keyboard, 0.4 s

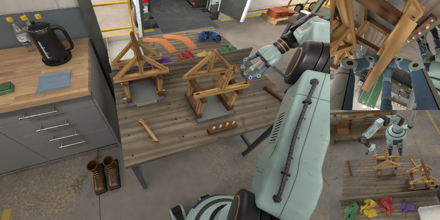R 364 456 557, -63 77 -10, 23 7 -97, 14, tips 0 -21 146, 8 9 142, -7 9 142. Base. Head -17 53. Camera 1526, 0 80 61, 100 0 0

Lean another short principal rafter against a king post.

> a4 f7 s3 i2 e2 x14
